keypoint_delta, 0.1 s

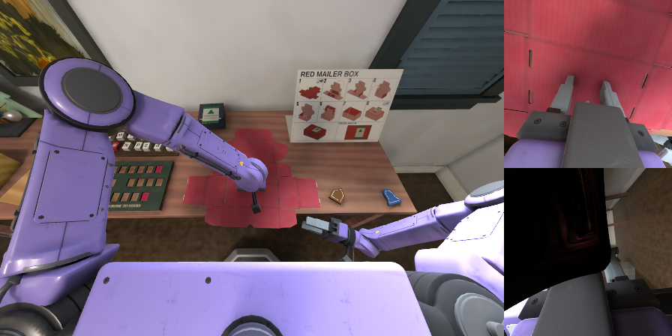R 204 632 154, -95 0 31, 0 100 0, 48. L -3 604 284, 0 96 27, 100 0 -1, 50. Base. Head 0 58. Camera 1362, 0 85 53, 100 0 0

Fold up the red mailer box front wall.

R500500501500501499500501498 L499504495500500499500500498 E499500
